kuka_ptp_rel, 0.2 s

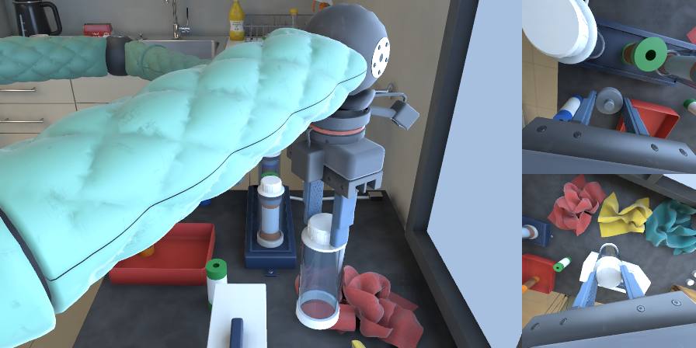R joints 102 43 -92 89 -82 96 -159, 863 -249 1105, -1 0 -100, 44 -90 0, 41. L joints 78 49 -80 105 82 -93 50, 769 233 914, 0 0 -100, -9 -100 0, 46. Torso joints 632. Camera 743 -679 1416, 8 87 -48, 100 -9 0

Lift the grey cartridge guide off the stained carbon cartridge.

R: GRIP(30.8)
L: PTP_REL {A1 -3.22, A2 1.17, A3 -0.85, A4 1.15, A5 -2.70, A6 2.67, A7 0.08}
L: GRIP(35.7)
